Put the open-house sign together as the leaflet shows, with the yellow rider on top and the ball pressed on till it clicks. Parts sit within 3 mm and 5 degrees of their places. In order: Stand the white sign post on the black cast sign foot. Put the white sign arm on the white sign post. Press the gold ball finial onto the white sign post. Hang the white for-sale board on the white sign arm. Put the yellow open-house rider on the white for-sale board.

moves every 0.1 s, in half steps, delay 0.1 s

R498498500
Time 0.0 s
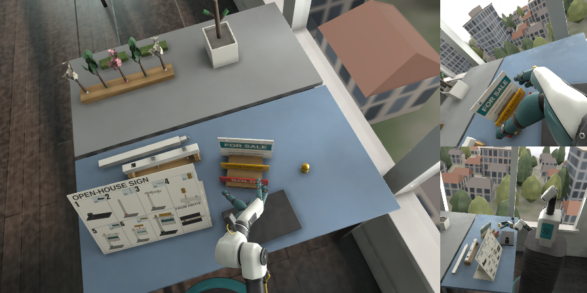C562 R497730331468540586595508531096t515488623i521606624m504606625r487607622l472604602e507740208

hold
Ri501500500r500489501l500498501
Ri502500500m501500500r500458494l502476507
Ri502500500m502500500r502437467l506446496
Rm502500500r503449447l507439468
Rr502476456l505461455
Rl501489465
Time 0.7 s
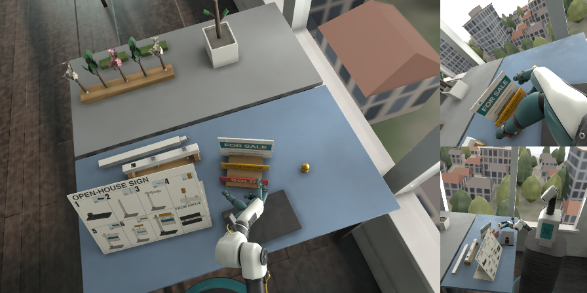C562 R497731331468540586595508531096t515488623i523606624m506606625r490540580l478541587e507740208

Rr500500496l500501484
Rt500501500i501499500m500499500r500501496
R508496498504500490500t500512501i500486501m500488500r500501496l501500497
R526496491507498474500i500486501
R545494484512494454500t500507501i500494500m500488500
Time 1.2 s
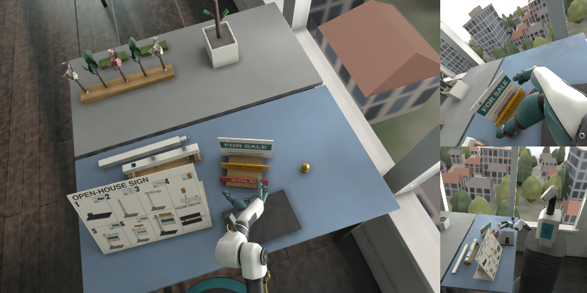C562 R499730331470540587595503532089t515494624i523597625m506599625r490540567l479539561e509740207

R559490478518492439500t500505500i500498500m500495500
R565486474521488429500t500505500i500498500m500499500l500500499
R565484472521486423500t500512501i500493501m500497500r500501498l500500498
R565484474519486419500t500504500i500497500r500500499l500500499
R567484474519486417500t500498500i500501500m500499500r500500501
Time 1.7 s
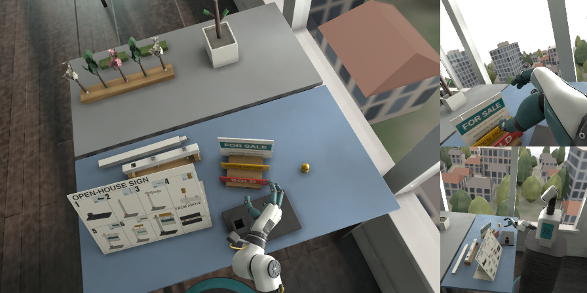C562 R514728325483539590579450536069t515506625i523589626m506591625r490540565l479539559e532734196

R567484476517488417500r500500501l500500501
R567484478517488417500
R565484480517488417500
R561484482515486417500
R557486484515486417500
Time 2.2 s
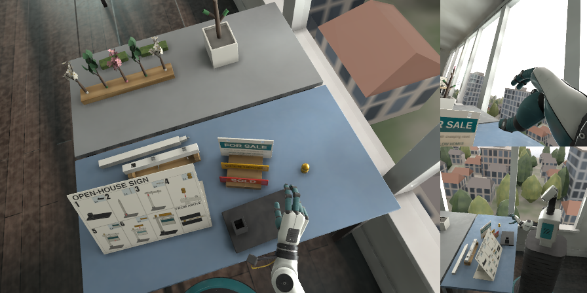C562 R531725319497532595523408532073t515503625i523591626m506591625r490540566l478539560e556718190

R556486486517486417500
R554490488519484419500
R550494488519482419500
R546498490521480419500
R544500492521478419500
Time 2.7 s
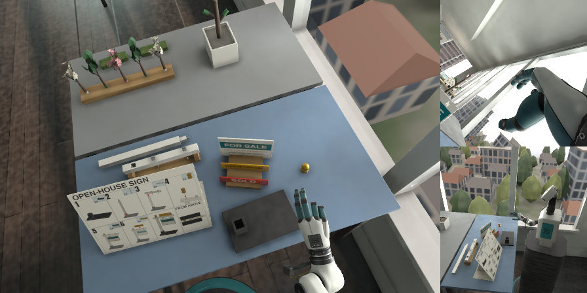C562 R545722316501519598456412517074t515503625i523591626m506591625r490540566l478539560e573701194

R544504496523476421500
R542504496521476423500
R542508498521474423500
R540506499521472423500
R544508498523472423500
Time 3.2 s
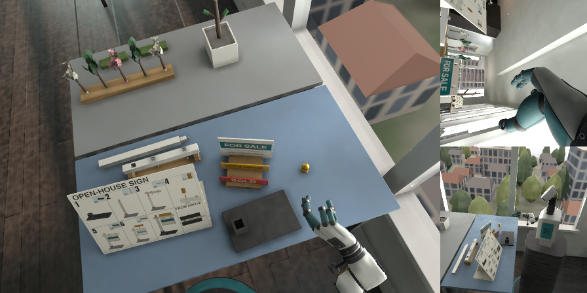C562 R555724315487504599410457490074t515503625i523591626m506591625r490540566l478539560e581690203

R544506498523470421500
R544508498521470423500
R544506500521470423500
R544508502519470425500
R544506502519468423500
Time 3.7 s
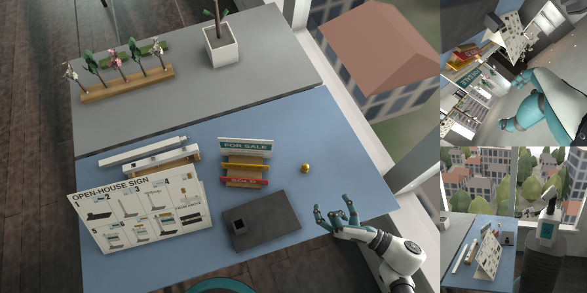C562 R566727315464501593409522465074t515502625i523591626m506591625r490540566l478539560e584683212

R546506504519468423500
R548506504521466423500
R550508506521466425500
R552508506519464425500
R552508510519464425500
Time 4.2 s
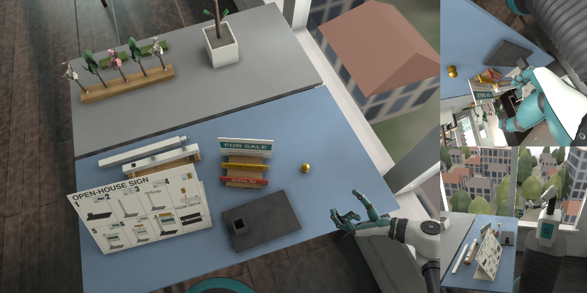C562 R579730316442517580460579454074t515502625i523591626m506591625r490540566l478539560e585679219

R552508512519464427500
R555508514519464427500
R557508518517462425500
R557508522517462425500
R557510524517460425500
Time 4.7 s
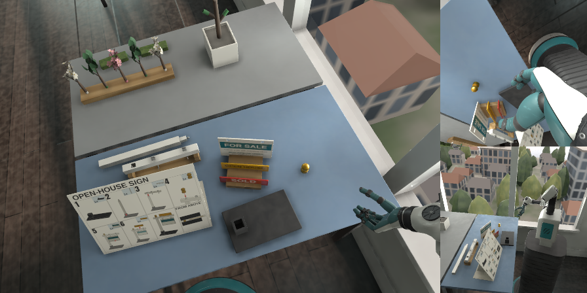C562 R591734319437540566520591465074t515502625i523591626m506591625r490540566l478539560e585678224

R557512526517460427500
R557512530515460427500
R557512532515460427500
R557512534515460425500
R555512536513460425500
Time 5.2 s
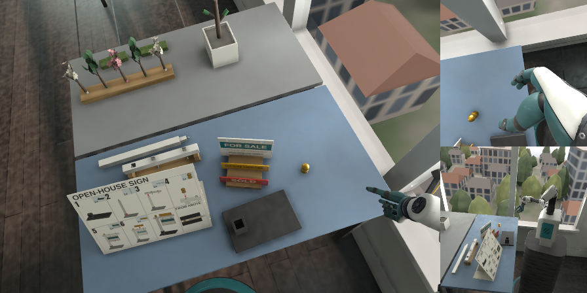C562 R608739327451569553580559497074t515502625i523591626m506591625r490540566l478539560e584681227

R551512536511460428500
R545510534510464432500
R535508529508468440500
R525504523506474452500
R517502517505480464500
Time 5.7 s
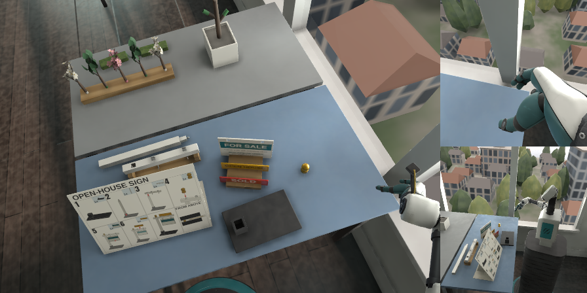C562 R619742334475584548596514525074t515502625i523591626m506591625r490540566l478539560e581686229

R508502510503488476500
hold
hold
hold
hold
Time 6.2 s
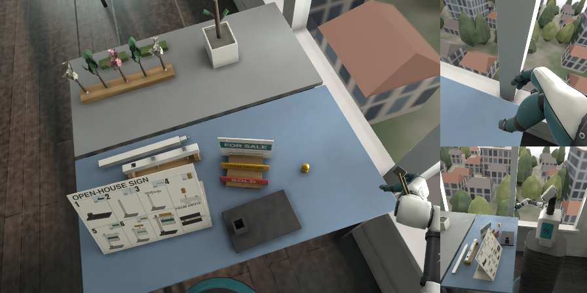C562 R622743336484586548595500532074t515502625i523591626m506591625r490540566l478539560e581688230

hold
R496494498
R494492498
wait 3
B500500501
B499499504
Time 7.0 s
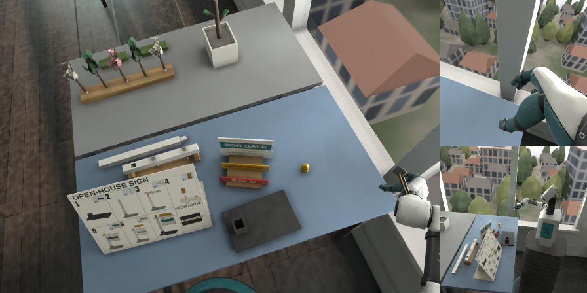C562 R622742336484586548595500532074t515502625i523591626m506591625r490540566l478539560e581687229

B499497511
B498495519
B497493526
B496491533
B495489540
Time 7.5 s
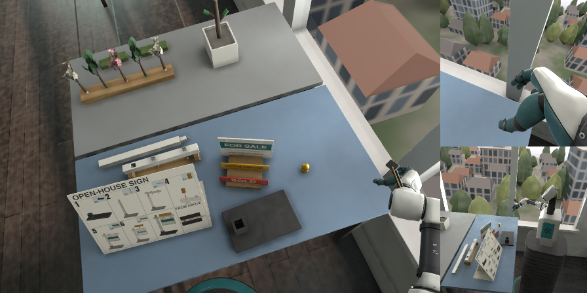C562 R614742346480586546592500539074t515502625i523591626m506591625r490540566l478539560e582687237

B495487547
B494485553
B493484559
B493483564
B493481569
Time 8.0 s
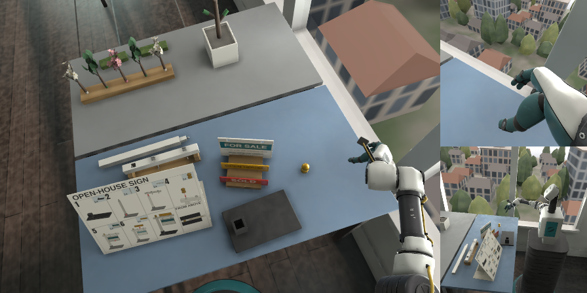C562 R596742368473586542584500554074t515502625i523591626m506591625r490540566l478539560e582687258

B492479574
B492478578
B492477582
B491477584
B491477586
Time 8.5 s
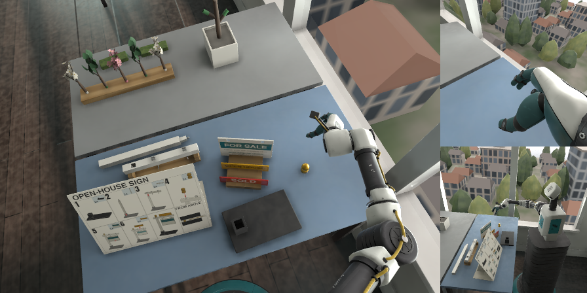C562 R558742396462586533566500575074t515502625i523591626m506591625r490540566l478539560e574687287

B491476587
B491475589
B491475589
B491475589
B491476589
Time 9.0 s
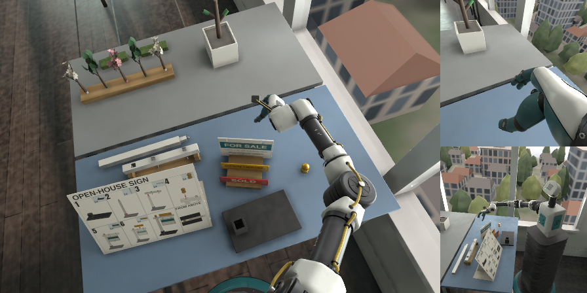C562 R508742414454586520540500592074t515502625i523591626m506591625r490540566l478539560e557687316

B491476587
B491477583
B491477581
B492479579
B492479576
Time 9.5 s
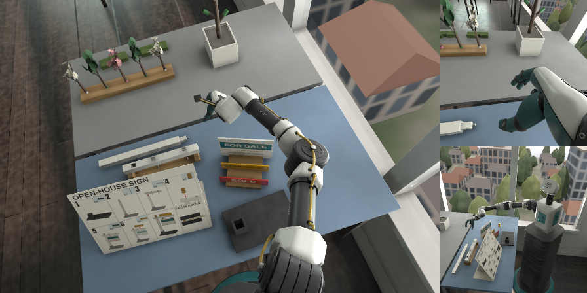C562 R456742416450586505510500599074t515502625i523591626m506591625r490540566l478539560e533687337

B493481570
B493482566
B493484560
B494485555
B495487548
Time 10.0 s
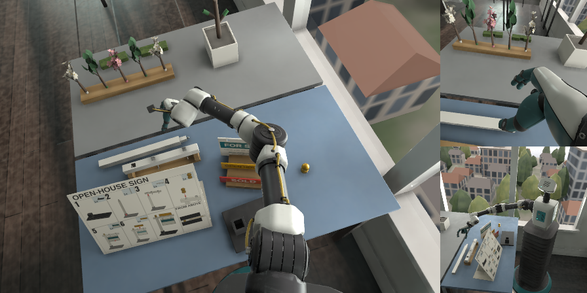C562 R416742407450586493487500599074t515502625i523591626m506591625r490540566l478539560e511687347

B495488542
B496490534
B497492527
B497495520
B498497513
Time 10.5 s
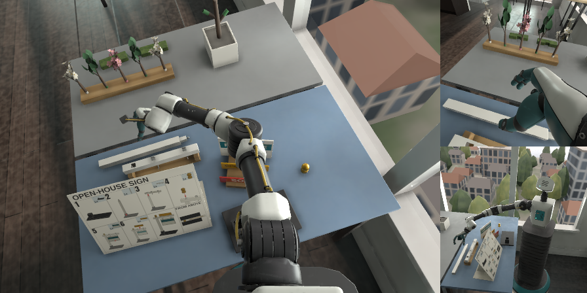C562 R396742398452586487474500597074t515502625i523591626m506591625r490540566l478539560e499687351

B499499507
hold
hold
hold
R502500498
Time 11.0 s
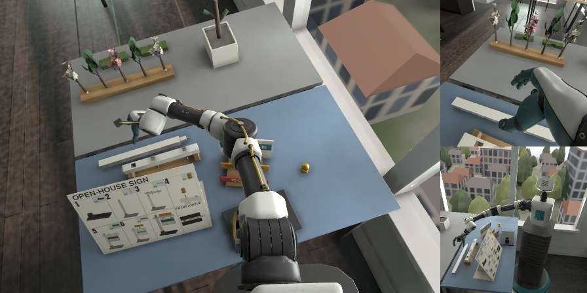C562 R393742396452586486472500596074t515502625i523591626m506591625r490540566l478539560e498687351

R502512498e498518498
R502530496e496534500
R502550496e496550500
R500558496e494556498
R500548498e496548500
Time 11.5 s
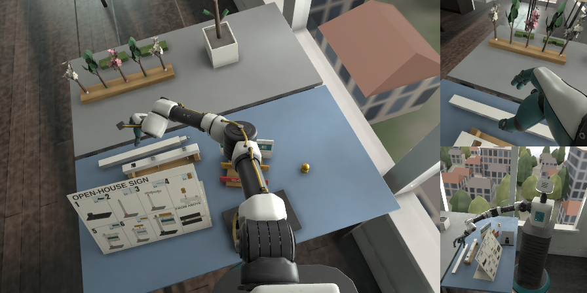C562 R393750396452586486472500596074t515502625i523591626m506591625r490540566l478539560e497695351

R502542498e496544502
R502538498e498540504
R502540496e496542504
R500532496e498536506
R502520498e499524508
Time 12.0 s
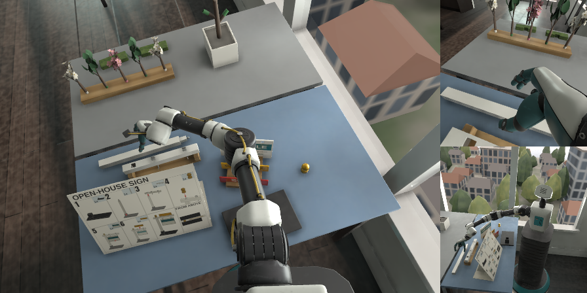C562 R393762396452586486472500596074t515502625i523591626m506591625r490540566l478539560e497704352

R502504498
hold
hold
hold
hold
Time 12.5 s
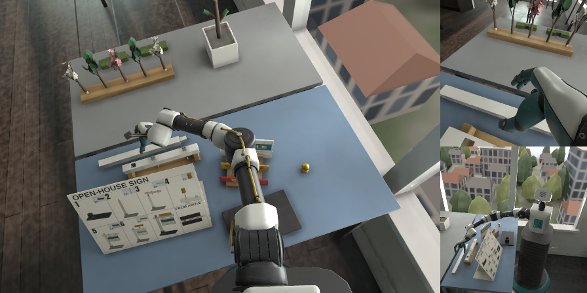C562 R393763396452586486472500596074t515502625i523591626m506591625r490540566l478539560e497705353

R498516494t500503500i500497500m500496500
R495532492t500504500i500501500m500497500
R493548492500498500500t500509500i500496500m500496499r500500499l501500499
R493552492502498500500t500503500i500496500m500496500r501500500l501500500
R491554493t500504500i500490500m500495500r500500501
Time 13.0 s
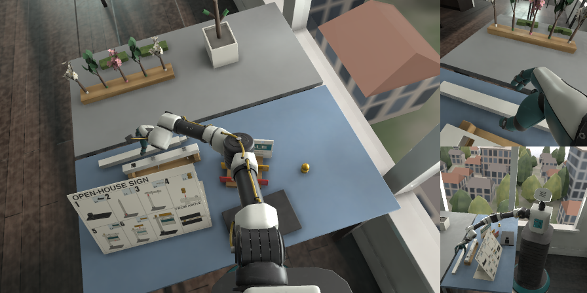C562 R392770395452586485471501596065t515508625i523589626m506587625r490540566l479539559e495712350

R491552491t500503500i500496500m500495501r500500501
R491542493i500496500m500496500
R494532494500500500500t500501500i500499500m500499500
R498514496t501514498i500492499m500493498r500500498l500500499
R502504496t500502500i500498500m500499500r500500499l499500500
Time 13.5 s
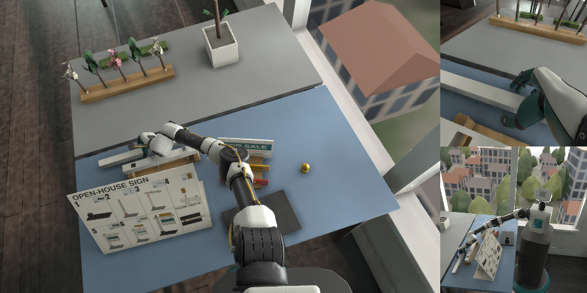C562 R390781394452587486471500596055t515512625i523581626m506581625r490540566l479539559e491719345

Rt500509499i500495499m500495499r500500499l500500499
Rt499494500i500503500m500503501r500500501l500500501
hold
Rt500503501i500496501m500496501
R502502496t500505500i500495500m500495500
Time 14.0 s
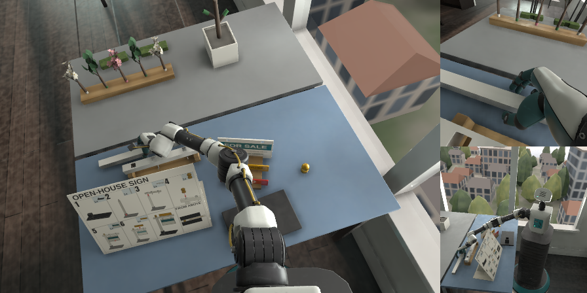C562 R390781394452587486471499596050t515515624i523580625m506580625r490540566l479539559e491719345

Rt500505500m500495500
Rt500505500i500495500m500495500
Rt500503500m500495500
Rt500503500i500496500m500495500
Rt500504500i500495500m500495500
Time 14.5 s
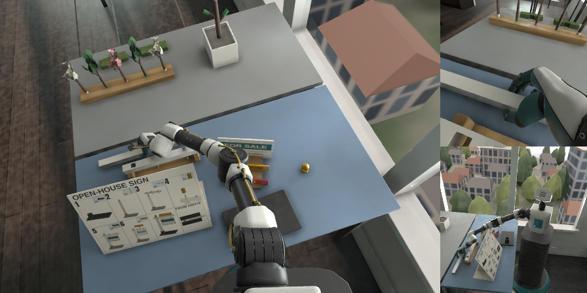C562 R390781394452587486471499596033t515523624i523571626m506571625r490540566l479539560e490719345

Ri500495500m500495500
Rt500504500i500495500m500495500
Rt500501500i500499500m500499500
Rt500508498i500496499m500496498r500500499l500500499
Rt501516496i499493498m500493497r500500497l500500497
Rt502521494i499490497m500491496l501500497
Rr500500497l501501497
